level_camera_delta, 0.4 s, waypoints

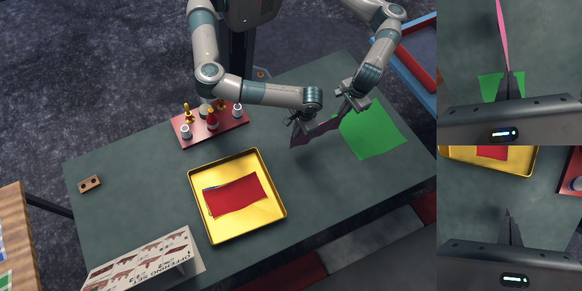R 264 1097 523, 0 100 1, -40 -1 92, 2. L 461 1096 609, 0 100 0, -41 0 91, 2. Base. Camera 1274, -4 92 40, 100 4 0

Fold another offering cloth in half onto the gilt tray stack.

R507479485499500500501 L506478485500500500501 B500500500
